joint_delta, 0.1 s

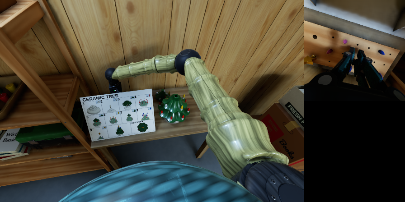R joints 85 18 68 72 92 66 65, 858 -9 72, 1 0 -100, 16 99 0, 11. Torso joints 743. Base. Head -19 49. Camera 124 -25 848, 62 -21 -76, -32 -95 0

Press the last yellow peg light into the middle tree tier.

R527534503546511516486489 B500500500 E501500
